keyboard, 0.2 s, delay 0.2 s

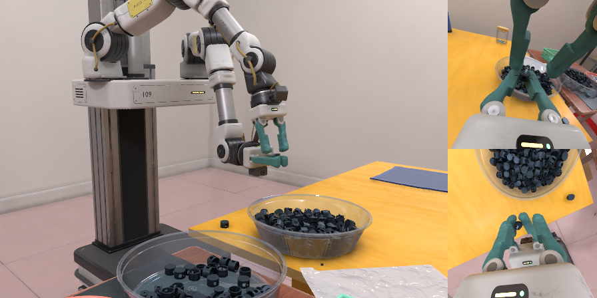R 112 148 864, 18 94 -29, -85 0 -53, 32. L 123 183 865, 52 -3 -85, -85 0 -52, 4. Camera 305, 0 18 98, 100 0 0

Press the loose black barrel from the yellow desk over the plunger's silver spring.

R> a38 f3 s25 i2 j2 L> x4
